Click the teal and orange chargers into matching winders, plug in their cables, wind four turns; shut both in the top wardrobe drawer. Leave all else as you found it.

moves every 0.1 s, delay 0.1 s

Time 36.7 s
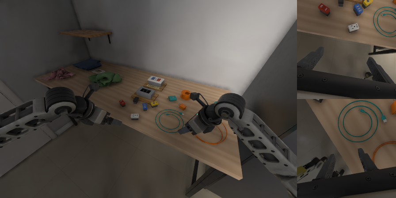C539 R543603318471590532575502566057e604588255 L460595326527585546587500450110e387566262 E506539

L500500500 B511500416
B511499415
B511499414
B511499414
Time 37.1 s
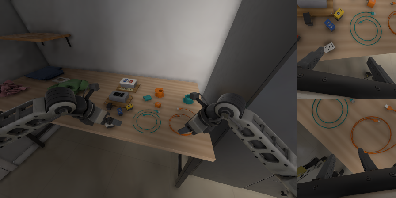C539 R543603318471590531575502566057e604588255 L460595326527585546587500450110e387566262 E506539

B512499414
B512499413
B511499413
B511499414
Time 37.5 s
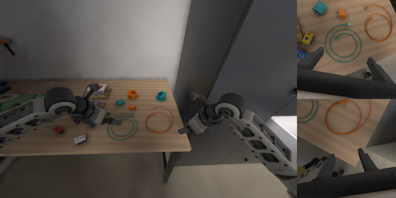C539 R543603318471590531575502566057e602588258 L460595326527585546587500450110e385566257 E506539

B511499415
B511499415
B511499417
B511499418
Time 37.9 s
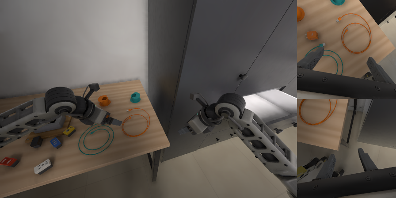C539 R543603318471590531575502566057e602588258 L460595326527585546587500450110e385566258 E506539

B510500420
B510500422
B510499424
B510499427
